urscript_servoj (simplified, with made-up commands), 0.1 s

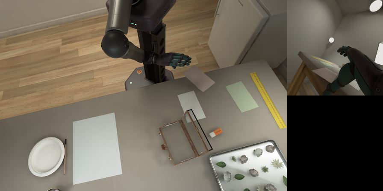R joints -29 98 8 114 -75 -96 -25, 113 343 57, -26 81 -53, 0 55 84, 96, tips 15 -25 116, 21 119 116, 4 119 118, -13 119 114, -28 114 95. Torso joints 895. Camera 654 551 829, -32 -33 -89, -55 83 -11
servoj([-0.5041, 1.7072, 0.1369, 1.9966, -1.3104, -1.6785, -0.4416])
rq_move(0)
set_thumb([0.015, -0.025, 0.116])
set_index([0.021, 0.119, 0.116])
set_middle([0.004, 0.119, 0.118])
set_ring([-0.013, 0.119, 0.114])
set_little([-0.028, 0.114, 0.095])
set_torso([0.895])

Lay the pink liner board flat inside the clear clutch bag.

servoj([-0.5056, 1.7655, 0.1520, 1.9511, -1.2908, -1.6798, -0.4570])
set_thumb([0.015, -0.021, 0.118])
set_index([0.021, 0.106, 0.124])
set_middle([0.004, 0.107, 0.125])
set_ring([-0.013, 0.106, 0.121])
set_little([-0.028, 0.103, 0.103])
